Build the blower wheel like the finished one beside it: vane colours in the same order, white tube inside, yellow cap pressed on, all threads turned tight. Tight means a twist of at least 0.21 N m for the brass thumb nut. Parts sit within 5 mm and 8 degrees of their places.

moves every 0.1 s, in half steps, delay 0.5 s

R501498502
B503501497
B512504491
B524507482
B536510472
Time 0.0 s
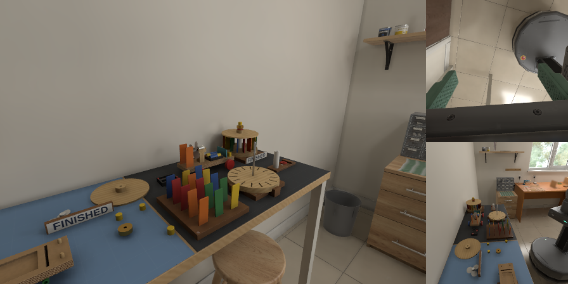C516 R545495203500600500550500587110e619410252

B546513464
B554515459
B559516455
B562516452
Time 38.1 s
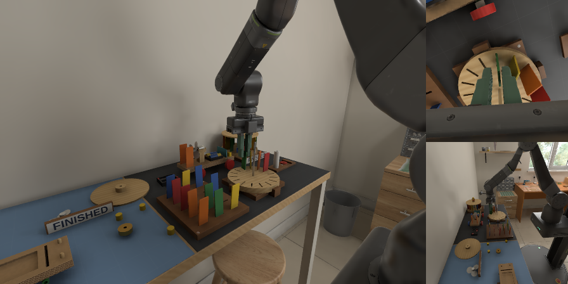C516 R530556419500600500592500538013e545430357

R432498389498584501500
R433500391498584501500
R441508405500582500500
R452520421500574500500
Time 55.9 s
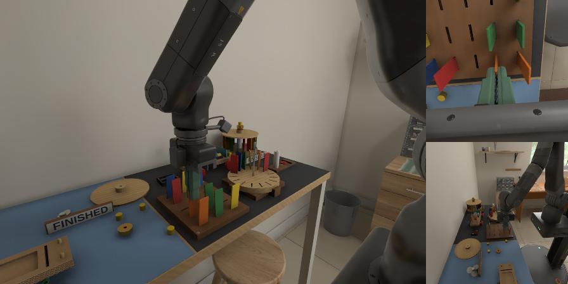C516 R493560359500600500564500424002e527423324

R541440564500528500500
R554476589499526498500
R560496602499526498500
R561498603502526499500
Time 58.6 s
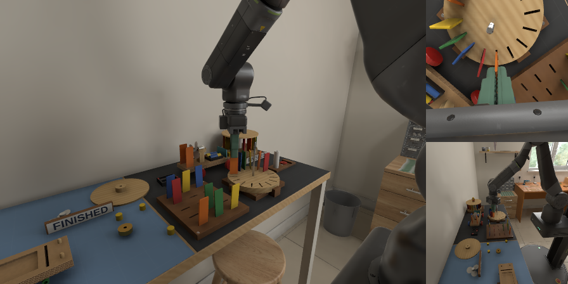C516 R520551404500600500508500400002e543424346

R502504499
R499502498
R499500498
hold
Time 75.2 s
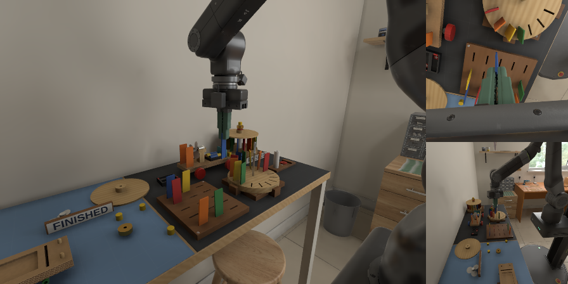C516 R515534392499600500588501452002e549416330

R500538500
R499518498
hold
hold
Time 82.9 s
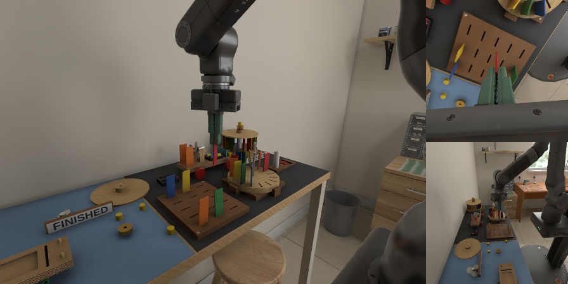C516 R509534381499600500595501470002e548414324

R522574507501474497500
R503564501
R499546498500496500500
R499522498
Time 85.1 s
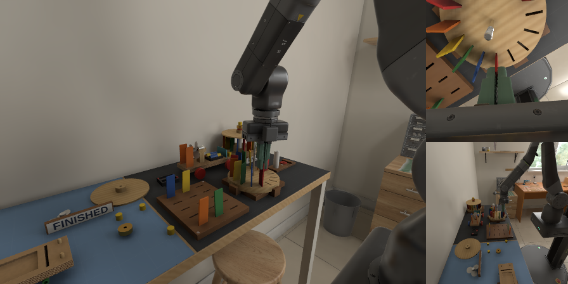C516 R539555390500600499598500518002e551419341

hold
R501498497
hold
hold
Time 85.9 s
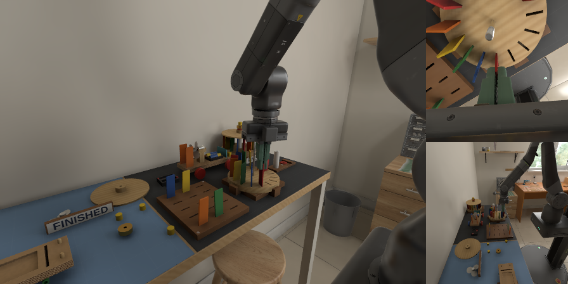C516 R538555390500600500598500518002e551419341

hold
hold
hold
R500496500
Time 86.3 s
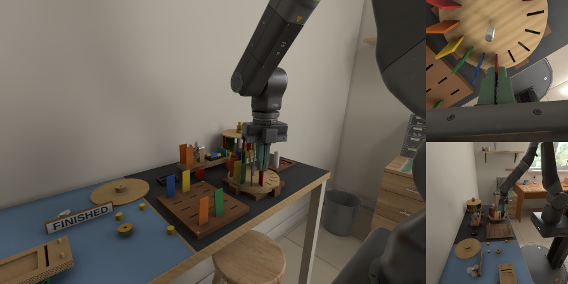C516 R538556390500600500598500518002e550420342

R502482499
R498468496500504500500
R486454482500518500500
R468450465500536500503
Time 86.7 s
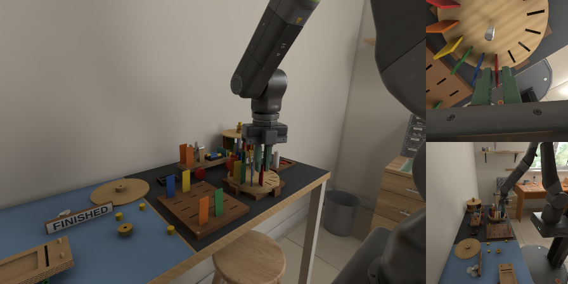C516 R538557390500600500598500518013e550420342

R442466442500548500500
R422488426500554500500
R415500416498556501500
R414500414499556503504
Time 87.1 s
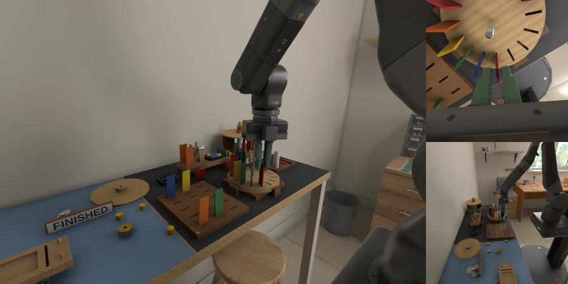C516 R538553390500600500599500517013e551418339

R412500415501556502500
R415502416500554500500
R424512425498554501500
R436520439499550503500
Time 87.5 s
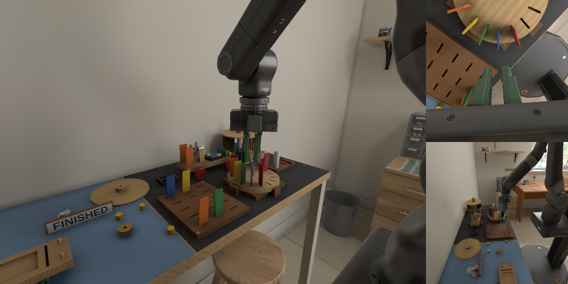C516 R527546379501600500599499484013e551414328

R460526462499536503500
R485528485498522501500
R498518496498512501500
R502506499
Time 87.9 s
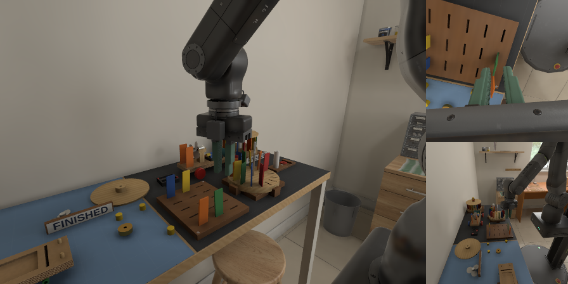C516 R508546361501600501584500446017e545414319

R502500499501500502500
hold
hold
hold
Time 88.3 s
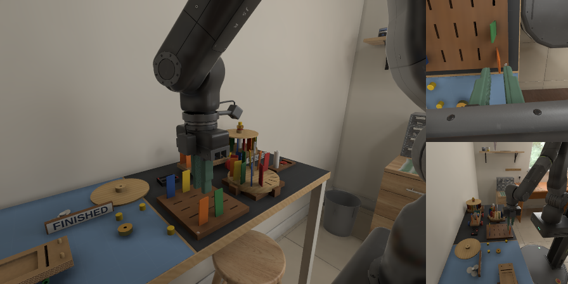C516 R499552352501600500566500425017e537416317

hold
R501498502
hold
hold
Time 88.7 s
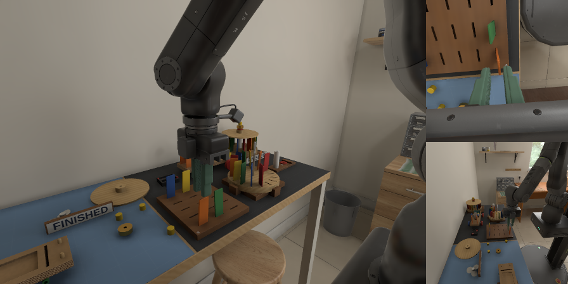C516 R499553352500600500565500424017e537417317

hold
R502514499
R503528501
R503534501
R502532499500500500483
R502520499
hold
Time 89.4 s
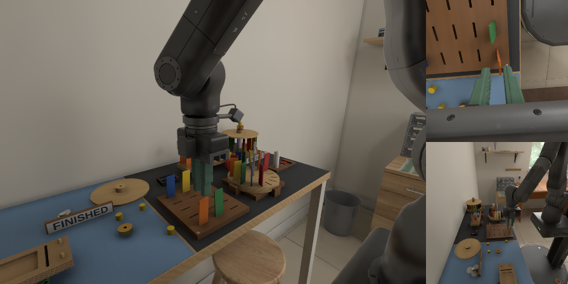C516 R499552352500600500565500424017e537417317

hold
hold
hold
R502496499
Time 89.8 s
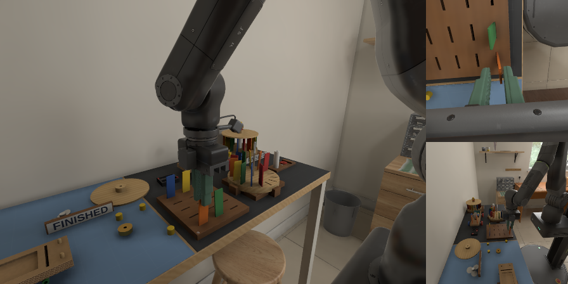C516 R499559352500600500565500424017e531420320

R502482499
R502462499500496500500
R502430499500480500500
R505406502500462500500
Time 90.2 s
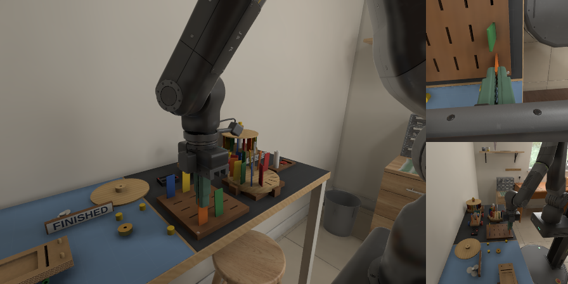C516 R499560352500600500565500424002e530420320

R524402519500446500500
R548416540500436500500
R571450562500436500500
R588480578499438498500
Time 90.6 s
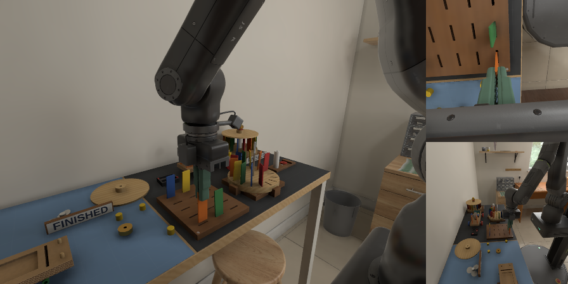C516 R499554352500600500567500426002e534418319

R595496586501440497500
R598498586502442499500
R598498586502442499500
R597502585501440497500
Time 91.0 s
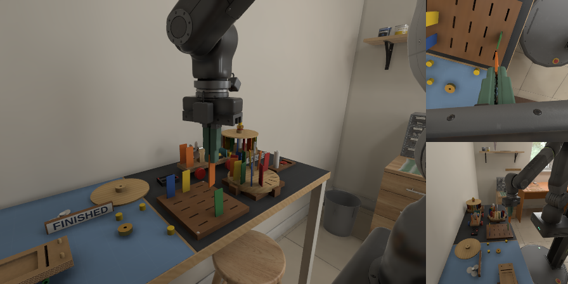C516 R506535358499600500591501459002e552411313

R591518579501436497500
R578536567502436499500
R547560541502448499500
R517574516502464499500
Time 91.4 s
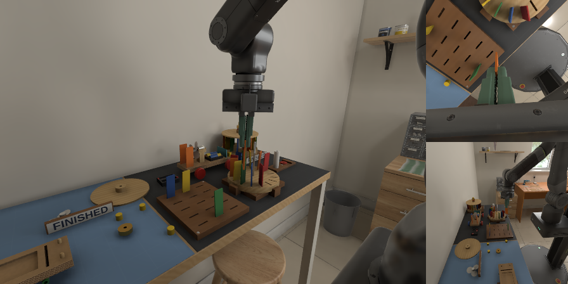C516 R526534376499600499600501502002e559411317

R501566502502480499500
R499548498502494499500
R501524497
hold
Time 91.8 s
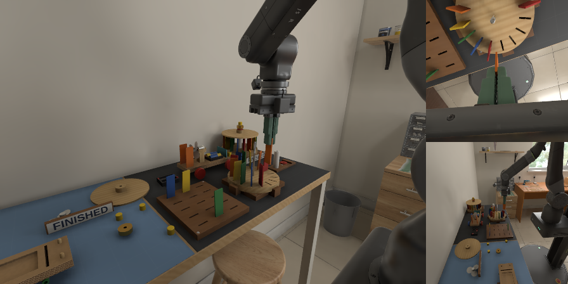C516 R544539392499600499589501546002e560413328

R501500497
hold
hold
hold
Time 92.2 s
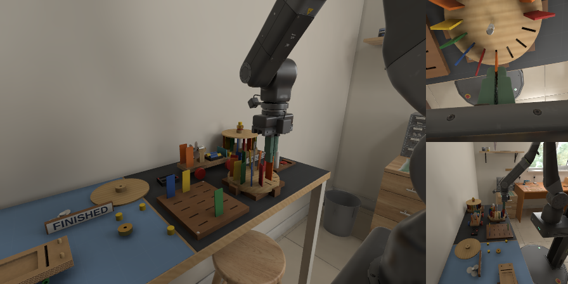C516 R544551393500600500582500557002e555417339

R499498498
R498498496
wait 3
R502504499
R502510499
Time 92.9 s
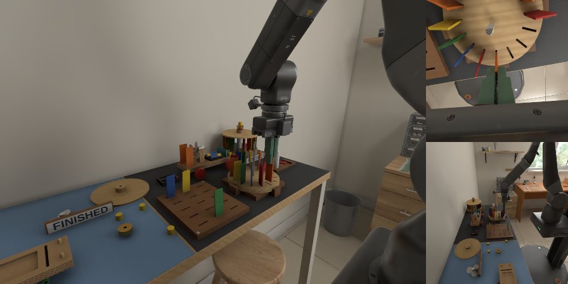C516 R544551393500600500583500556002e555418340

R502512499
R502510499
R501508497
R499506498
hold
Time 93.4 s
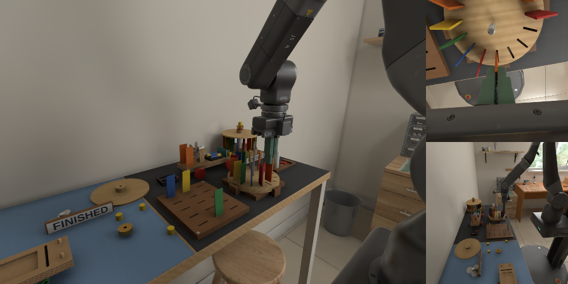C516 R544552392500600500583500556002e555418340

hold
hold
R501506497
R501512497500498500511
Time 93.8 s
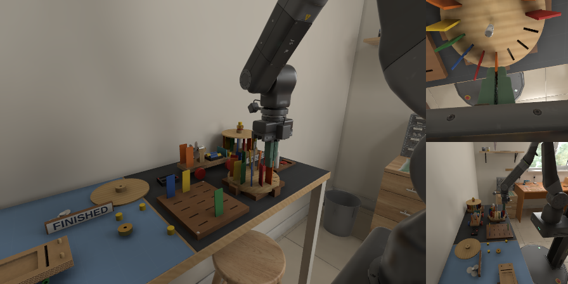C516 R544554392500600500583500556002e554419342

R500510500
R500502500500500500500
hold
hold
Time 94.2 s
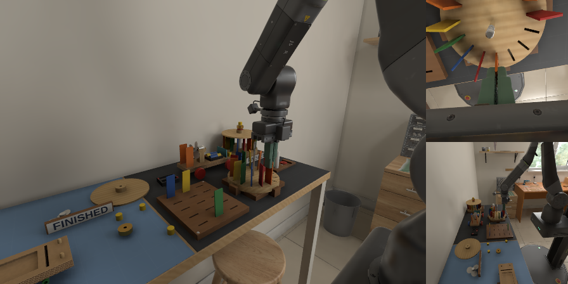C516 R544555393500600500583500556002e553419342

hold
R501496497
R501482497
R496464497500504500500
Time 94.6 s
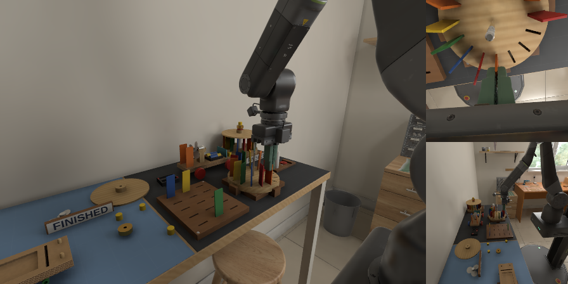C516 R544557393500600500582500557003e553420343

R474454498500528500500
R445454495500552500503
R411470490500568500500
R385488488500576500500
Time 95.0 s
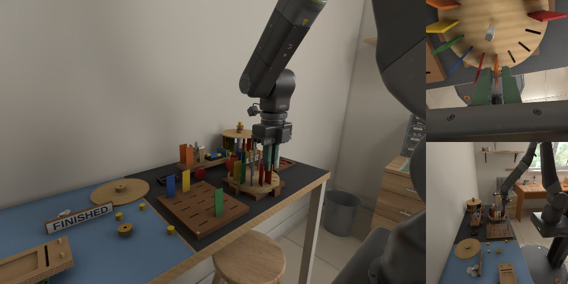C516 R544556393500600500582500557013e553420343

R372498489500578500500
R370500489501578502500
R371500487501578502500
R374502488499578503500
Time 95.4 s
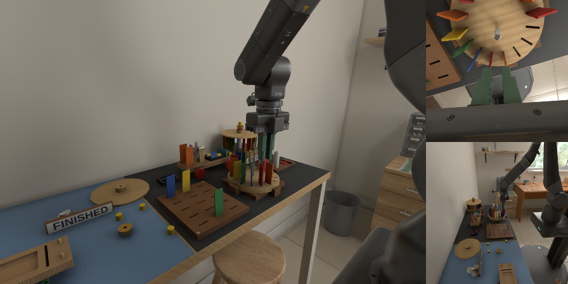C516 R539548392500600500592500539013e554417337

R386510490499576503500
R408520492501568502503
R443526494501550502500
R478528496501532502500
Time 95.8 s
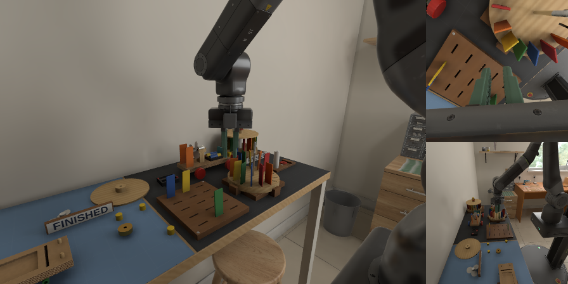C516 R512546390501600500599499484016e542419335

R497518499499516503500
hold
R503498501500500500500
hold
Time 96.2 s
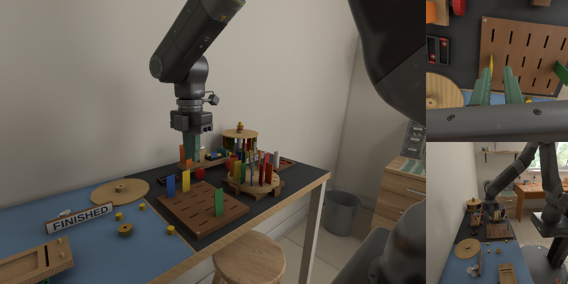C516 R488549388501600500575500434016e529425336

hold
R502500499
hold
hold
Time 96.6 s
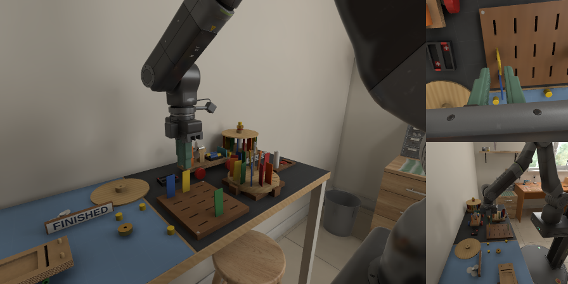C516 R485553387500600500565500424019e526428337

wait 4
R504498498
hold
hold
hold
R502514499
R502528499
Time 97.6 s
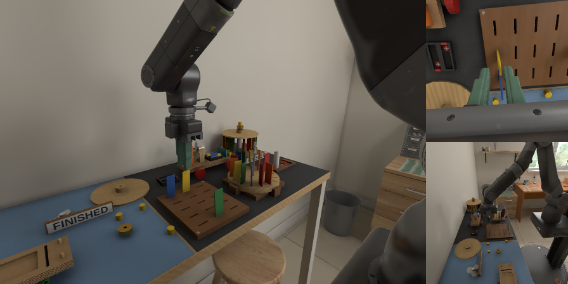C516 R485553387500600500565500424019e526428337

R500534500
R502530499500500500481
R502518499
hold
R502498499
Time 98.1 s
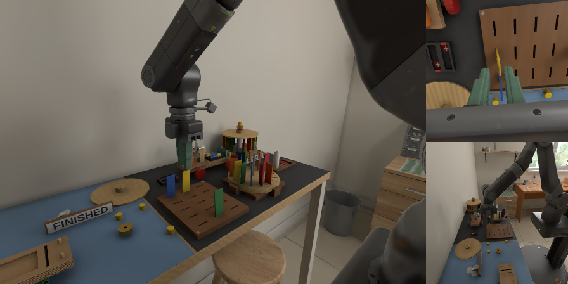C516 R485554387500600500565500424019e526428337

hold
hold
R502496499
R502484499
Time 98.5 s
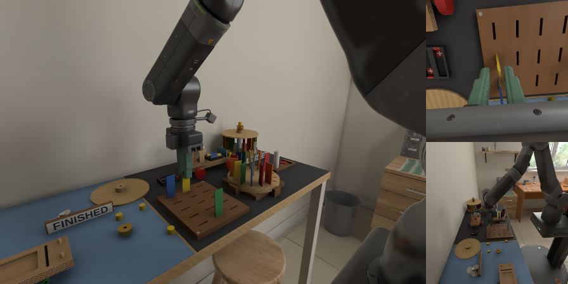C516 R485560387500600500565500424019e522431340

R502466499500502500500
R502438499500514500500
R504414500500528500500
R519402501500540500500
R541408505500548500500
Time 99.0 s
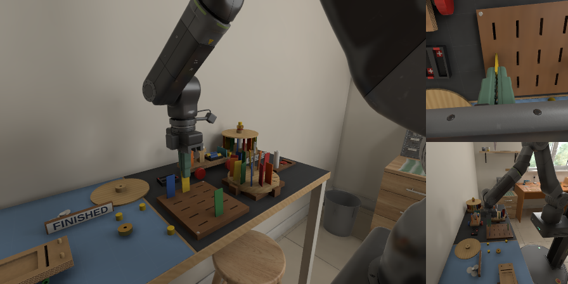C516 R485560387500600500565500424002e522431340

R576440512500548500500
R605476515500546500500
R618494517500546500500
R618496517500544500500
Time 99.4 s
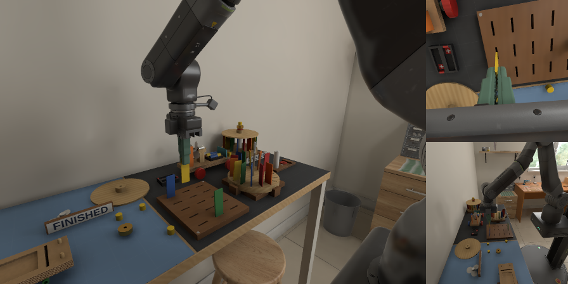C516 R485548388500600500556500417002e529426335

R618496517500544500500
R619496516501544497500
R619496516501544497500
R615502516501544497500
